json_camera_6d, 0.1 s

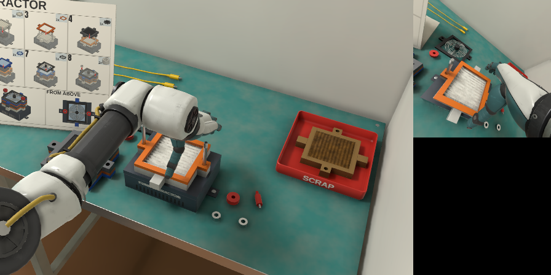R -44 28 896, -9 70 70, 39 -63 67, 96, tips 15 -27 114, 21 120 116, 4 120 116, -12 121 113, -28 117 92. Base. Camera 733, 6 -73 -69
{"arm": {"position": [-0.044, 0.028, 0.896], "rotation": [-0.916, -0.335, 0.220, 0.391, -0.626, 0.675], "gripper": 0.096, "thumb": [0.015, -0.027, 0.114], "index": [0.021, 0.120, 0.116], "middle": [0.004, 0.120, 0.116], "ring": [-0.012, 0.121, 0.113], "little": [-0.028, 0.117, 0.092]}, "base": [0.000, 0.000, 0.000]}

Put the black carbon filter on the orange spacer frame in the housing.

{"arm": {"position": [-0.057, 0.007, 0.878], "rotation": [-0.917, -0.330, 0.225, 0.391, -0.623, 0.678], "gripper": 0.096, "thumb": [0.015, -0.027, 0.114], "index": [0.021, 0.120, 0.116], "middle": [0.004, 0.120, 0.116], "ring": [-0.012, 0.122, 0.112], "little": [-0.028, 0.117, 0.092]}, "base": [0.000, 0.000, -0.001]}
